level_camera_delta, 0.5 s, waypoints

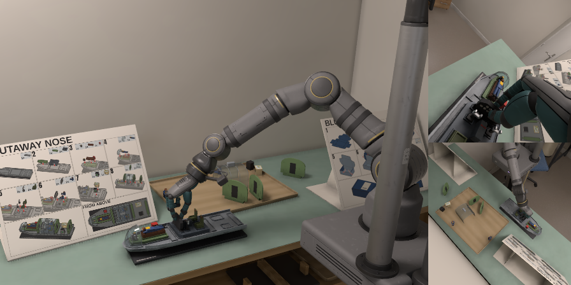R -88 626 1125, -6 100 -3, -92 -6 -38, 0, tips 13 30 104, 14 45 105, 6 38 53. Base. Camera 710, 1 34 94, 100 -2 0

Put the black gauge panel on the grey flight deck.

R499504501500500500500t500501500i500499500m500499501 B500500500
